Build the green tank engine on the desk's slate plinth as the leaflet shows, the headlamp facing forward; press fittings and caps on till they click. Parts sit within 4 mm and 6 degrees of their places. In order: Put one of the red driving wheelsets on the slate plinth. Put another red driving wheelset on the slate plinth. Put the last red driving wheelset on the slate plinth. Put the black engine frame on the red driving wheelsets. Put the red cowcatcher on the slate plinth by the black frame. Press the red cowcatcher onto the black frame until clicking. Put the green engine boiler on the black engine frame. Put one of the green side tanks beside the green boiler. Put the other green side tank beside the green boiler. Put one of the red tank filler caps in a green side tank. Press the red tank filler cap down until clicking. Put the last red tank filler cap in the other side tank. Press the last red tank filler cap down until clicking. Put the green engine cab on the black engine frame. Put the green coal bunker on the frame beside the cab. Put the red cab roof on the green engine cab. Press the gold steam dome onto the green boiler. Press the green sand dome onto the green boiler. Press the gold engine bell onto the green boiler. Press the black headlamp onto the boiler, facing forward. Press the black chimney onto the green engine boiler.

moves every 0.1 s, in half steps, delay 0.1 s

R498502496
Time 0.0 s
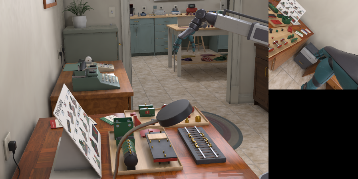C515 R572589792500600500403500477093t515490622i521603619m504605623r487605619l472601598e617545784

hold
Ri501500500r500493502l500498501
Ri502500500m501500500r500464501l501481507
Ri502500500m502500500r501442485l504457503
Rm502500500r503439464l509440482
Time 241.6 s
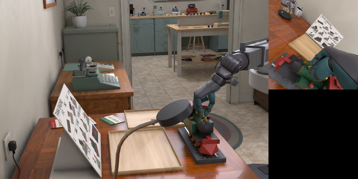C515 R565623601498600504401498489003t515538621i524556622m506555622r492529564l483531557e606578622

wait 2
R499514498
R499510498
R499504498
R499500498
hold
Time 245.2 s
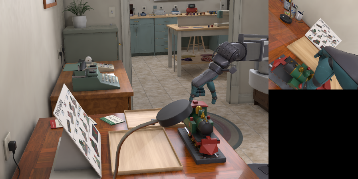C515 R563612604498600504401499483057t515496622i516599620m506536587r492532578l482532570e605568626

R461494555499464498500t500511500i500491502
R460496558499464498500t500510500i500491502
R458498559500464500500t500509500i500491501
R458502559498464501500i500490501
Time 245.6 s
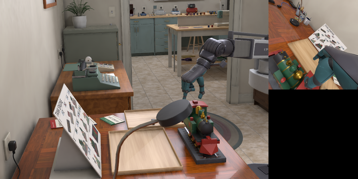C515 R556610616498600503409499459038t515509622i515588622m506536587r492532578l482532570e596566643

R458506559499464498500t500505500i500490500
R459510561499464498500t500504500i500489500
R458520559500464500500t500505500
R458534559500464500500t500506500
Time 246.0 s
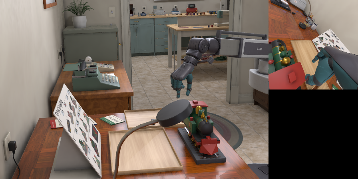C515 R546611631498600501425499434023t515517622i515573623m506536587r492532578l482532570e586566659

R458548559499464498500t500497500i500498500
R458554559501464497500t500501499i500494499m500499499r500499498l500500499
R459556561502464499500i499500500m500500501r500500499l500500501
R458558559500464500500t500506500l500500501
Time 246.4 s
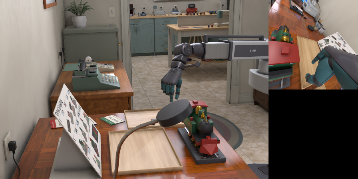C515 R538620644499600501446500416018t515518622i515568623m506536586r492531578l482532570e573573674

R460560558499464498500t500503500i500501500m500501500
R458558559502462499500t500503500i500501500
R458558559502462499500t500502500
R458558559502464499500i500502500
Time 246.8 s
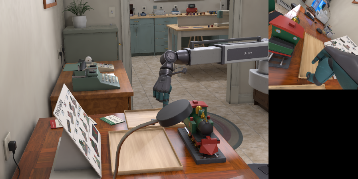C515 R530631656499600500467500405016t515522622i515569623m506537587r492532578l482532571e559583687

R458558559502464499500
R460556558501464497500
R463550552501468497500
R469546545502474499500m500499500
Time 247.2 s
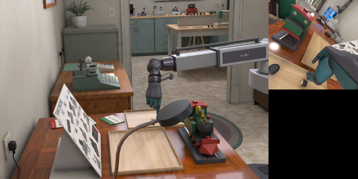C515 R521644670500600500497500400015t515524622i515571623m506537586r492532578l482532571e543592698

R476536532502480499500
R482526522502486499500
R490514512502492499500
hold
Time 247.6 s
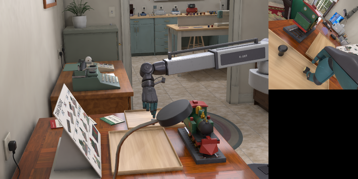C515 R517649677500600500510500401015t515524622i515571623m506536587r492532578l482532571e534598704

hold
R498504496
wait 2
R497514499
R497524499
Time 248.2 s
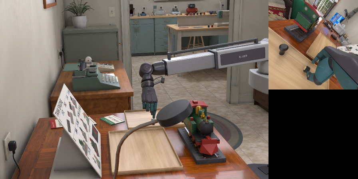C515 R517650677500600501512501401015t515524622i515571623m506536587r492532578l482532571e533599704

R497528499
R499526498
R499524498
R499522498
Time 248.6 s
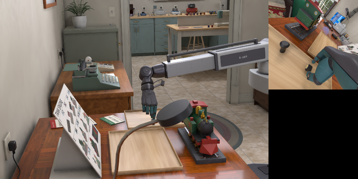C515 R516654677500600501512500401015t515524622i515571623m506536587r492532578l482532571e533603705

R499516498
R499512498
hold
hold
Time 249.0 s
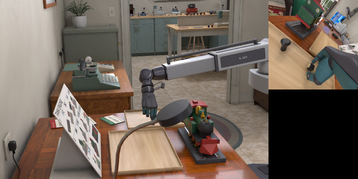C515 R517657677500600501511500401015t515524622i515571623m506536587r492532578l482532571e533605705

hold
Rt500503500i500498500
Rt500505500i500496500
Ri500496500
Rt499504500i500495500
Rt499504500i500495499
